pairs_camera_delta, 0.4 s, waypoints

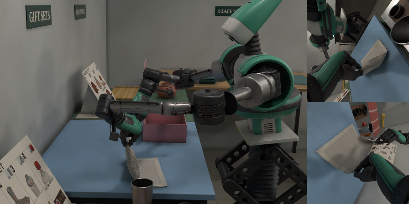R -85 96 1673, -51 76 39, 6 49 -87, 0, tips 14 40 125, 18 51 126, 6 45 63, -10 43 56, -22 42 51. L -91 146 1464, -20 64 74, -96 3 -29, 0, tips 17 -37 125, 20 -52 126, 6 -45 63, -10 -43 56, -22 -42 51. Base. Camera 644, 2 -97 -23

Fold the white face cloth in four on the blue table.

R: position x=-41 y=+41 z=+12 rotation rx=-0.6 ry=-0.5 rz=+0.6 thumb thumb_x=+3 thumb_y=+17 thumb_z=-6 index index_x=+2 index_y=-15 index_z=-5 middle middle_x=+0 middle_y=+0 middle_z=+0 ring ring_x=+0 ring_y=+0 ring_z=+0 little little_x=+1 little_y=-1 little_z=+1 | L: position x=-41 y=+41 z=+9 rotation rx=-8.1 ry=-4.9 rz=+1.7 thumb thumb_x=+0 thumb_y=-16 thumb_z=-5 index index_x=+0 index_y=+16 index_z=-6 middle middle_x=+0 middle_y=+0 middle_z=+0 ring ring_x=+0 ring_y=+0 ring_z=+0 little little_x=+0 little_y=+0 little_z=+0 | base forward=+0 left=+0 turn_left=+0.0
